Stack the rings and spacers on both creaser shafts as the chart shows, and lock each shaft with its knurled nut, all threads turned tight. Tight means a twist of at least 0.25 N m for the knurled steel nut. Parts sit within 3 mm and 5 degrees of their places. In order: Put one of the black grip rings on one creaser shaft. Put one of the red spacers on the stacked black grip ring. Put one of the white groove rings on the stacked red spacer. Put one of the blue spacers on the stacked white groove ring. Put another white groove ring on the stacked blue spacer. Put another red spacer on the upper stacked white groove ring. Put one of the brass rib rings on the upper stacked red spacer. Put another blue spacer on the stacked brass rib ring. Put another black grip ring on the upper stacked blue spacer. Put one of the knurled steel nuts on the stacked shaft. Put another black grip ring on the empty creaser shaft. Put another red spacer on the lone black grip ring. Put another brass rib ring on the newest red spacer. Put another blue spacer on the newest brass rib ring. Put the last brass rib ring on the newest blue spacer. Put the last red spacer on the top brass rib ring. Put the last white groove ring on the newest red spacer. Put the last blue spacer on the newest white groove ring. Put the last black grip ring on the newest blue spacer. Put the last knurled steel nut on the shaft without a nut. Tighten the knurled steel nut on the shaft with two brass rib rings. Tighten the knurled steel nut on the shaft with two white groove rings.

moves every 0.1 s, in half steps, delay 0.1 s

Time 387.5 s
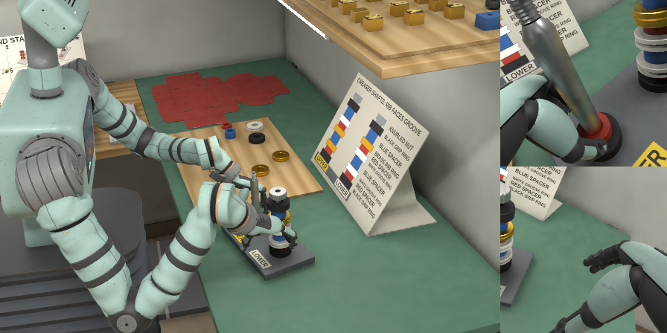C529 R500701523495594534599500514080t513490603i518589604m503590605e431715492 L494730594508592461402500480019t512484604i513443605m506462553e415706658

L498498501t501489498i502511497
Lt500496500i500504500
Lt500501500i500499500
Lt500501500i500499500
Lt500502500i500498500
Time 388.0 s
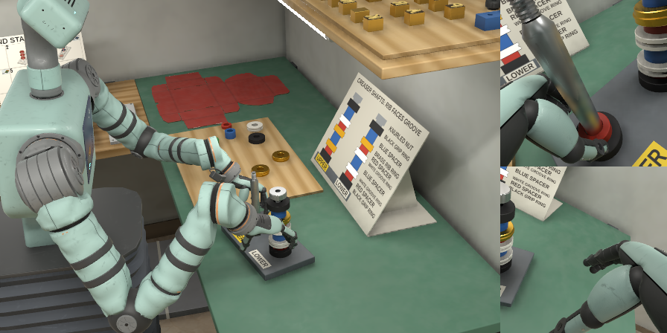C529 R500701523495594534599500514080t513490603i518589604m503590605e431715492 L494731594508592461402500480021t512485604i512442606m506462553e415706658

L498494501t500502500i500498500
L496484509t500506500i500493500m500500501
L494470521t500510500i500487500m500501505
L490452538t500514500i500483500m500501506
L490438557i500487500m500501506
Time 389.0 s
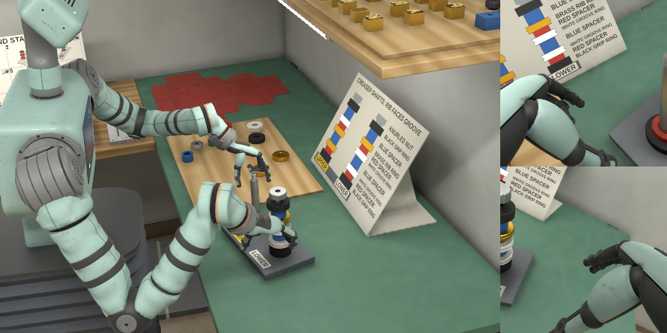C529 R500701524495594534599500514080t513490603i518589604m503590605e431715492 L493717618511592461404499472046t512501604i512421606m506463562e409697674

L507510602502476499500
L505510603502476499500
L503510603502478501500
L501510604504478501500
L502510599504478499500
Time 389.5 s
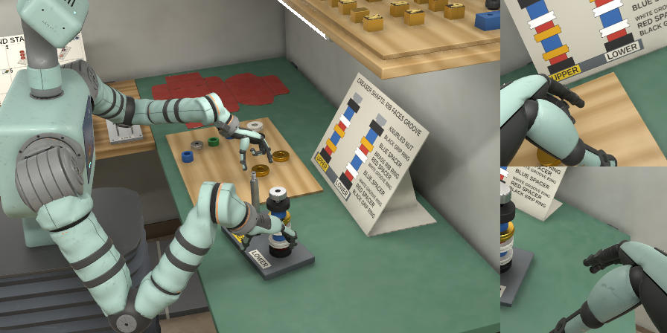C529 R500701524495594534599500514080t513490603i518589604m503590605e431715492 L495720647518592465412499452046t512501604i512421606m506463562e399691682

L501520583502482499500
L501530560502488499500
L501530533502494499500
L499528511
L498516501
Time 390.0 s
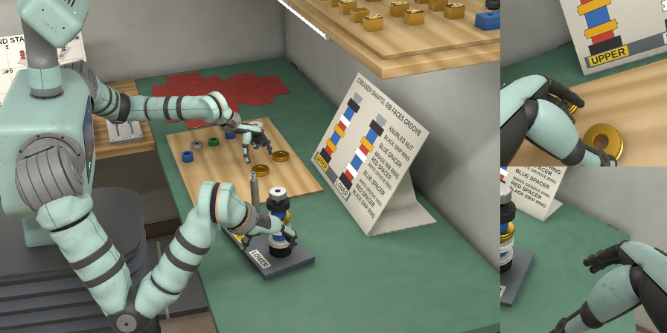C529 R500701524495594534599500514080t513490603i518589604m503590605e431715492 L496727668522593470420500440046t512501605i512421606m506463562e395690684

L498502499
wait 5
L499496498
hold
hold
L497508497500498500500t500498500i500501500
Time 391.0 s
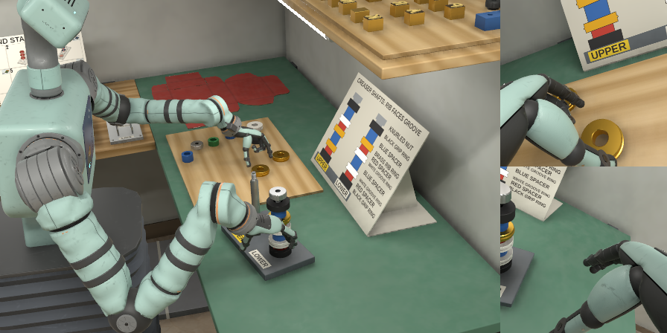C529 R500701524495594534599500514080t513490603i518589604m503590605e431715492 L496730668522593470420500440046t512501605i512421606m506463562e394691683

L497520497t500495500i500503500
L497524497
L497524497t500496500i500503500
L498518499t500496500i500503500
L498508499t500496500
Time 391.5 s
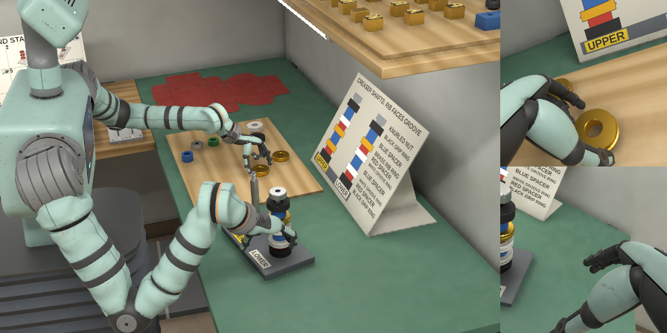C529 R500701524495594534599500514080t513490603i518589604m503590605e431715492 L496736668523593470420500440039t512496604i513425606m506463562e394694681

L498502499i500503500
Lt500497500
Lt500497500i500502500
Lt500497500i500503500
Lt500501500
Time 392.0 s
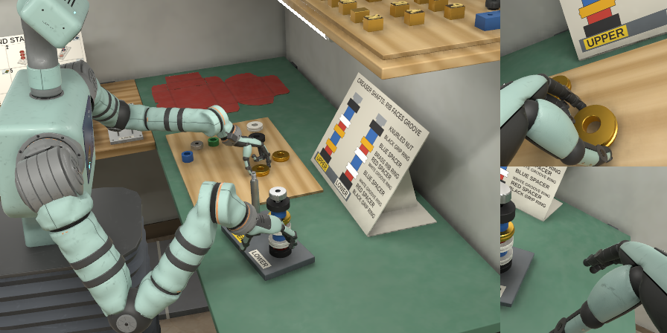C529 R500701524495594534599500514080t513490603i518589604m503590605e431715492 L496737668523593470420500440034t512492604i513428606m506463562e394694681

Lt501500500i500499500
Lt501493500i501505500m500500499
L499494498t501485499i501512499m500500497
L499484498t501481498i501517498
L499468496m500500497e504484513
L499444488500502500500t502482497i502518498m500500497
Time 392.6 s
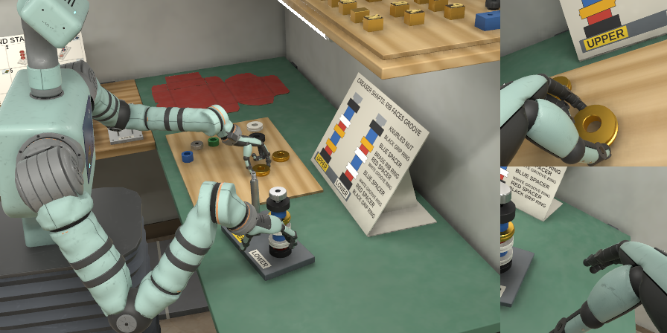C529 R500701524495594534599500514080t513490603i518589604m503590605e431715492 L496736668523593470420500440030t512489605i513430606m506463560e394694681

L497426476500504500500t502482497
L498428451500510500500m500500497
L499436427500516500500i501519497
L501440416500518500500
L499444413500518500500m500500498
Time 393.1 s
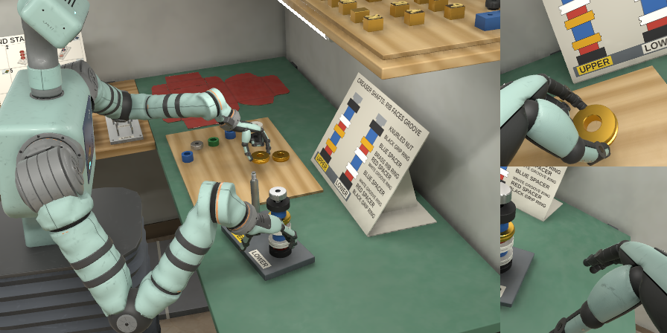C529 R500701524495594534599500514080t513490603i518589604m503590605e431715492 L496720657520593469416500446029t512488605i514430606m506463556e398689684

L499444411500518500500
L495444412500518500500
L491444413500518500500m500499499
L489444414498518501500
L487446412498518501500
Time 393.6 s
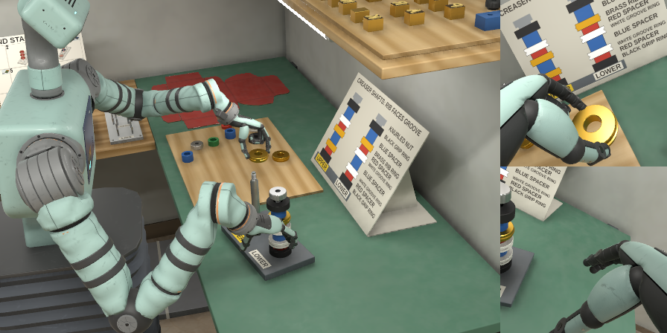C529 R500701524495594534599500514080t513490603i518589604m503590605e431715492 L495705633515593466408500460030t512489605i513430605m506463554e410687682

L485446415500518500500
L485448419500518500500
L485452427498516501500
L488464445498512501500
L492476467
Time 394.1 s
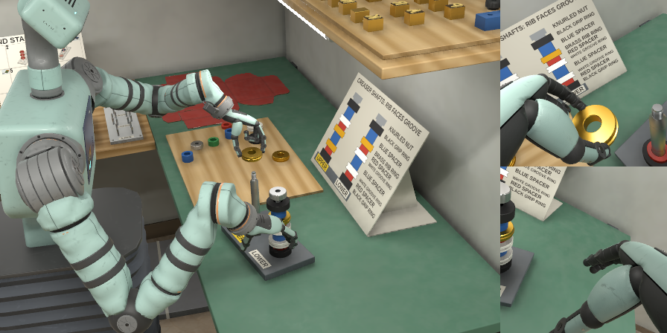C529 R500701524495594534599500514080t513490603i518589604m503590605e431715492 L491692610509593464403500476030t512489605i513430605m506462553e426683676

L495486485
L497492497499502498500
hold
hold
hold
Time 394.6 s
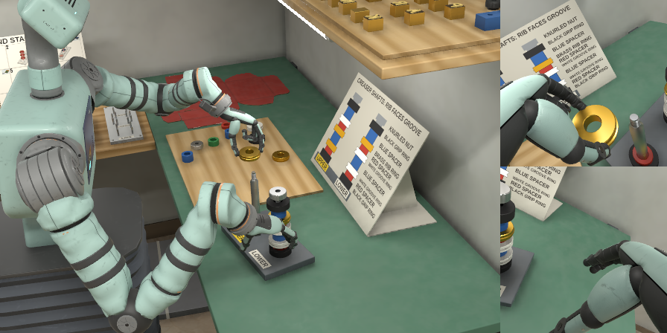C529 R500701524495594534599500514080t513490603i518589604m503590605e431715492 L491689606508593464402500479030t512489605i513430605m506462553e429681674

hold
L500498487498500501500t503482497
L502498472
L505498455e527512465
L506500444498500499500e531516456
